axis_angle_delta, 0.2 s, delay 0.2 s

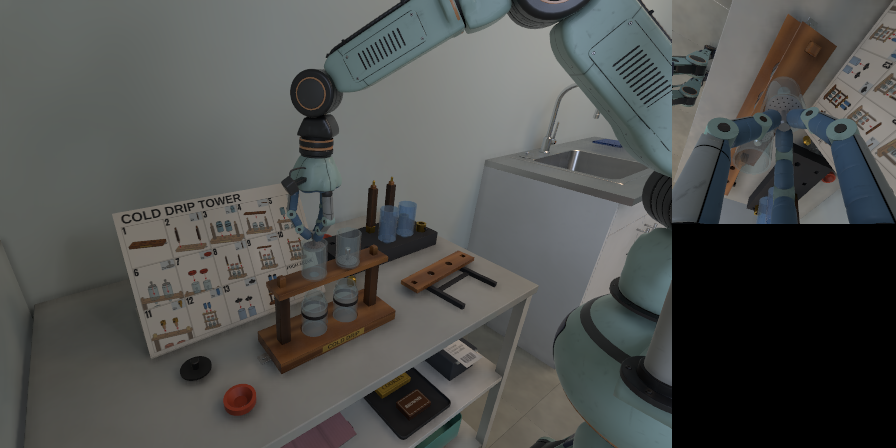R 428 379 259, -2 4 -100, 100 2 -2, 7, tips 0 -12 146, 10 6 147, -10 6 146. Base. Camera -106 705 568, 74 -52 -42, -57 -82 3

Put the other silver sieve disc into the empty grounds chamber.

position: 0.0 0.0 -1.0; gripper: 0.0; thumb: 0.0 0.8 -0.3; index: -1.1 -0.7 -0.6; middle: 1.0 -0.6 -0.6
base: 0.0 0.0 0.0
